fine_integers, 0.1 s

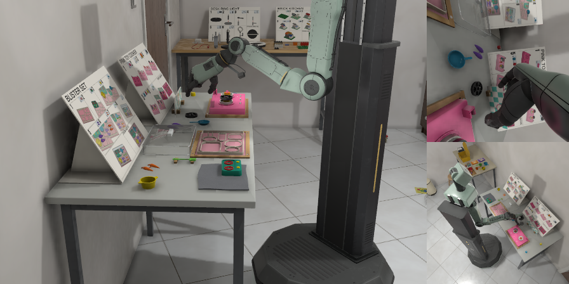R 322 -445 103, -10 -59 -80, 99 -16 -1, 54, tips 19 6 148, 19 106 150, 8 53 89, -13 48 80. Base. Camera 1319 1229 601, -50 -79 -35, -84 54 -1
32179,-44486,10264,20112,17247,-6830,5411,1929,624,14841,1928,10613,14983,765,5277,8917,-1328,4811,8000,0,0,0

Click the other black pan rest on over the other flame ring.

34968,-45022,7853,20027,17245,-6717,5465,1926,628,14846,1918,10692,15053,759,5289,8881,-1331,4810,8011,1,3,-4
